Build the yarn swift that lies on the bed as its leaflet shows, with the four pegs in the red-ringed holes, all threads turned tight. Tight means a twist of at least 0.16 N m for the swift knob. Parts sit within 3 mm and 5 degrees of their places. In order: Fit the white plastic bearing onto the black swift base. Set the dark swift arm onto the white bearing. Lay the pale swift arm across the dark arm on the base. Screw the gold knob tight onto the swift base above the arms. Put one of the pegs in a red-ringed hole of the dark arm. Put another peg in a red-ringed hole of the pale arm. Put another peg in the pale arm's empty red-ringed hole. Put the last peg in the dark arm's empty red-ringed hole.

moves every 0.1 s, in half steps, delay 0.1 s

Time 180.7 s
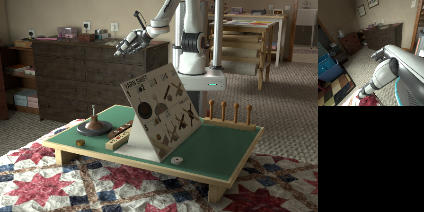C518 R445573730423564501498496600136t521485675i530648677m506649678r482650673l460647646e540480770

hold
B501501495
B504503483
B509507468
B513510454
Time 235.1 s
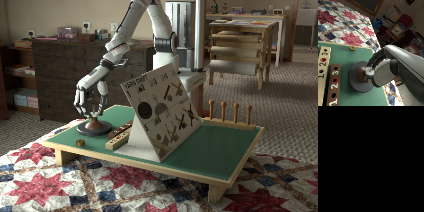C518 R428620618503600497412501452031t522540677i534591677m509592677r486561580l468560572e485502724

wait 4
Rt500507498
Rt500503500i500499500m500499500
R500498503t500499500i500501500m500501500
Rt500499500
Rt500498500i500502500m500502500
Rt500498500i500503500m500503500
Rt500495500i500506500m500505500r500499501l500499501
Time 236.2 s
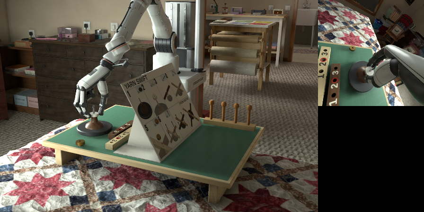C518 R428619619503600497412502452035t522538677i534593678m509595678r486561580l468560572e485502724

Rt500494500i500507500m500506500r500500505l501497504
Rr500498505l502496506
Rr500496506l501499506
Rr500498508l501499503
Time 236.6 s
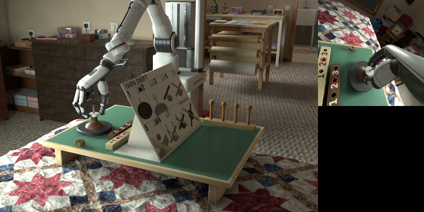C518 R428619619503600497412502452047t522532677i534601678m509601678r486559584l469556577e485502724

Rl500500502
Rr500501505l500500502
Rr500500503l500500504
Rl501500502
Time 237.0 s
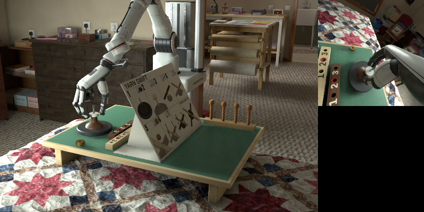C518 R428619619503600497412502452048t522532677i534601678m509601678r486558592l469556581e485502724

Rl501500502
Rr500500501l501500502
R500496500t500498500i500502500m500502500
R501484501t500493500i500507500m500507500l500499501
R500468503t500489500i500511500m500511500
R500448503
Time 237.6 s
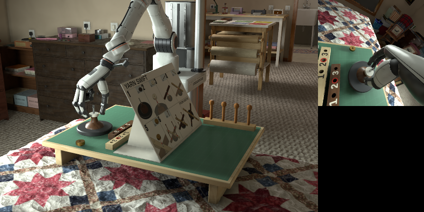C518 R428618619503600497412502453052t521530677i534603678m509603678r486557594l470556584e486502724

R501434504
R511420509
R523416520500502500500
R545424538497504503500
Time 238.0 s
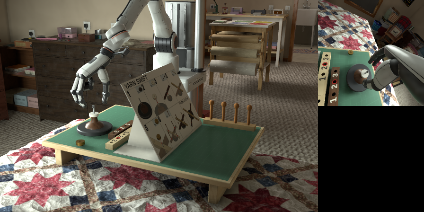C518 R429605619503600497412501453070t521521677i534612678m509612678r486557594l469555584e488497730

R564444556494508503500
R571462563493510504500
R569478561493510504500
R567492558493510504500
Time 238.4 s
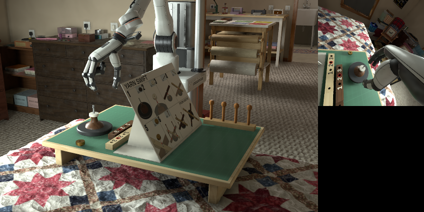C518 R441592629500600491410496457070t521521677i534612678m509612678r486557594l469555584e496487744

R565500560493512504500
R565506560493512504500
R565512560493512504500
R566520561493512504500
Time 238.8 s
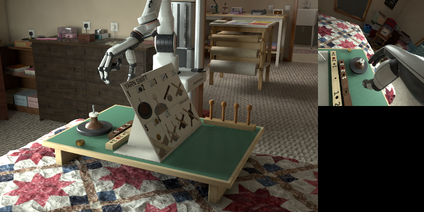C518 R455591641495599484407490466070t521521677i534612678m509612678r486557594l469555584e503482757

R565526560493512504500
R565534560493512504500
R562542557493510504500
R560550557493510507500
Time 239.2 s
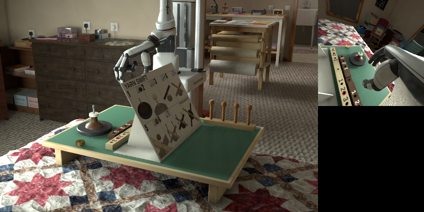C518 R469596654489597478404483476070t521521677i534612678m509612678r486557594l469555584e507480765

R557556554493512507500
R550566546494510503500
R541570539496508501500
R527568527499504501500
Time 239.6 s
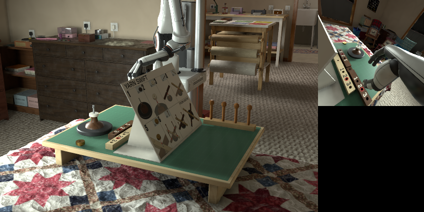C518 R481607665481594473404477485070t521521677i534612678m509612678r486557594l469555584e510481762

R516560518500502500500
R507546507
R501530504
R500514503
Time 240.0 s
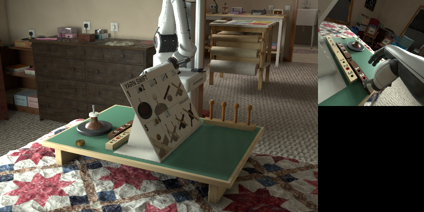C518 R485620669479594472404475488070t521521677i534612678m509612678r486557594l469555584e514484752

hold
hold
hold
R499500501
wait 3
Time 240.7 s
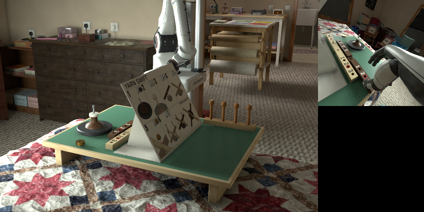C518 R485622669480594472404476488070t521521677i534612678m509612678r486557594l469555584e515485750

R503512503
R508528503500502500500
R508538503
R501540504500502500500
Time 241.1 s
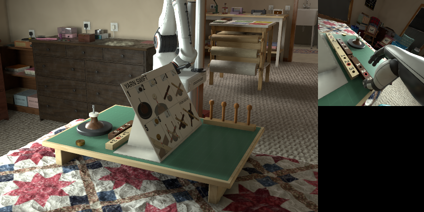C518 R487626669480594473404476488070t521521677i534612678m509612678r486557594l469555584e516486747

R484528512499506496500
R466514520500512492500
R458506525503514489500
R456506526503514489500t498501500
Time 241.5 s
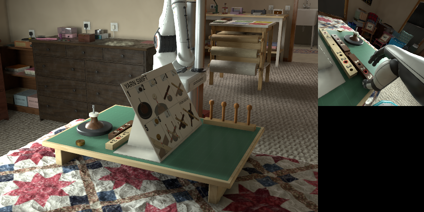C518 R483632672482595474402480495071t523520677i534612678m509612678r486557594l469555584e516488742

R458506528503516489500
R455506528502516490500
R455504528502516490500t497502500
R455504528502516490500t496503499
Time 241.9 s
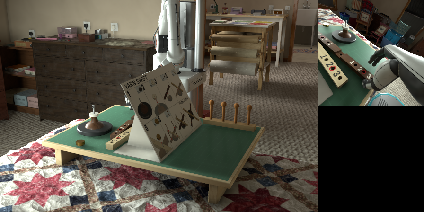C518 R474633677489597477401490506072t523519677i534612678m509612678r486557594l469555584e511486746

R456504523500516492500t497503499
R459502521500514492500
R464498517499512493500t499503500
R475494512499508496500
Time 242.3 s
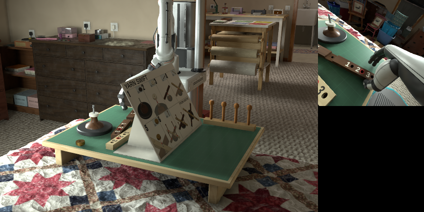C518 R465634682495597478401498517069t520521676i534612678m509612678r486557594l469555584e506485749

R490484504499504499500
R502472496t501500500
R507464481499502501500t501499500
R506466462
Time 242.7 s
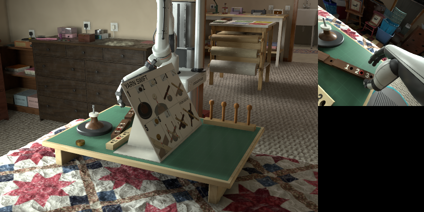C518 R464629682495597477402500520068t520523676i534612678m509612678r486557594l469555584e505483753

R499478442496500501500t501498500
R491490427t501499500
R490496423496500501500
R491496425494500500500
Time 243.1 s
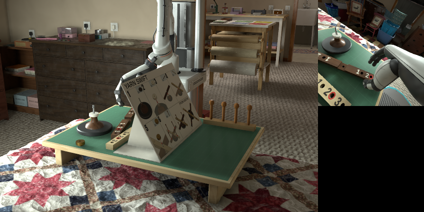C518 R463625668494597475402500520070t521521676i534612678m509612678r486557594l469555584e505485749

R492496437494500500500
R493496450496500501500
R496498466496498501500
R498498477
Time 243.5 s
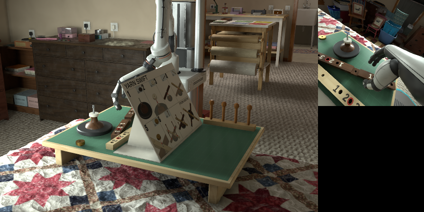C518 R462625654494596473402500520070t521521676i534612678m509612678r486557594l469555584e504488740

R499498490
hold
hold
hold
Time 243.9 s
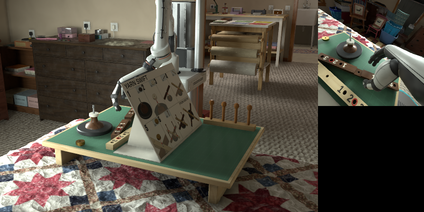C518 R461625652494596472402500520070t521521676i534612678m509612678r486557594l469555584e504489738

R499498501
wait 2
R500498503
R500500503t500503500i500497500m500497500
R503516500499498501500t500508500i500491500m500492500
R507532499499496501500t500503500i500498500m500499500
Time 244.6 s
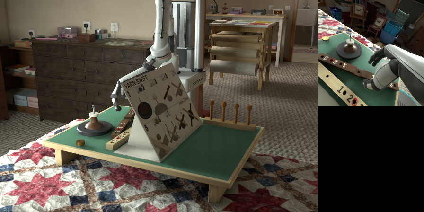C518 R461625652494596471402500520067t521522676i534611678m509611678r486557594l469555584e504489738

R506538500500496500500t501515498i499493499m500493498r500500497l501501498
R501532501t500502500i500496500m500497500r499500500l501500500
R500518500t500502500
Rt499499501i501497500m500497501r500500501
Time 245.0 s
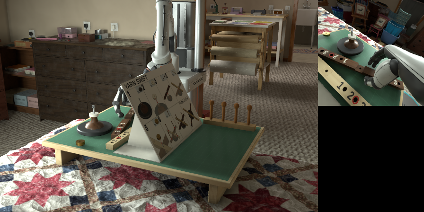C518 R462633651495596472402500517050t522532676i533603678m509604677r486557593l470556583e504492733

R500498503t500511499i500495499m500496499r500500498l500500499
Rt502525495i499488498m500489497r500500496l501501497
Rt502527493i498487497m500488496r500500496l501501496
Rt502526492i498486497m500486496r500500496l501501496
